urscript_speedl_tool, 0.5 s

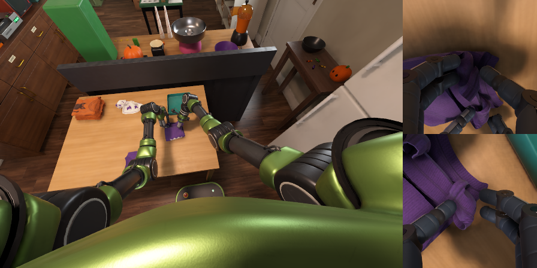R -148 847 508, -25 95 20, 37 -9 92, 26, tips 0 -25 146, 12 19 146, -12 19 147. L -249 846 495, 13 98 -12, 17 10 98, 22, tips 0 20 146, 12 -19 147, -12 -19 147. Base. Camera 882, 0 90 44, 100 0 0

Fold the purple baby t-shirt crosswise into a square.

speedl(in_tool([0.009, 0.023, 0.004, -0.02, 0.00, 0.01]), a=5) # right
rq_move(193) # right
set_thumb([0.000, 0.001, -0.001]) # right
set_index([0.000, 0.005, 0.001]) # right
set_middle([0.000, 0.005, 0.001]) # right
speedl(in_tool([0.011, 0.028, -0.005, -0.04, 0.00, 0.00]), a=5) # left
rq_move(202) # left
set_thumb([0.000, 0.003, 0.000]) # left
set_index([0.000, -0.002, 0.001]) # left
set_middle([0.000, -0.002, 0.000]) # left
set_base([0.000, 0.000, 0.000])
